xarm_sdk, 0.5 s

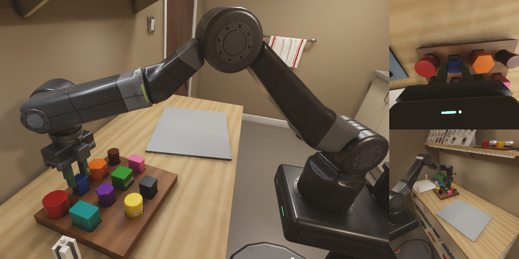R 741 172 79, 0 0 -100, -16 -99 0, 31. Camera 384 537 497, 13 -86 -50, -98 -20 8
arm.set_servo_cartesian([740.6, 172.0, 78.8, 179.9, -0.1, -8.9])
arm.set_gripper_position(239)

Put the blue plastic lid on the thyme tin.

arm.set_servo_cartesian([740.5, 171.8, 75.2, 179.8, -0.1, -8.9])
arm.set_gripper_position(323)
